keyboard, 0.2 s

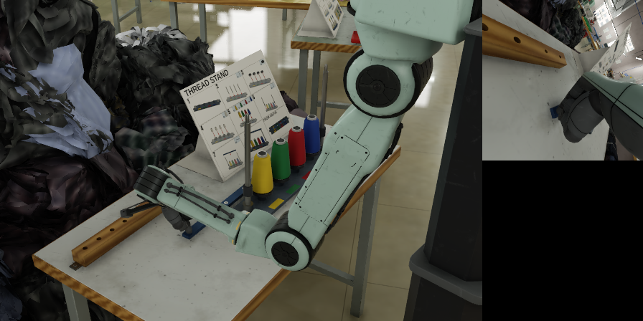R -147 911 1186, 34 94 2, -3 -1 100, 0, tips 27 53 97, 23 59 149, 8 52 90, -14 48 80. Camera 1695, -1 51 86, 100 1 0

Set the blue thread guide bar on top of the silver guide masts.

> a17 s26
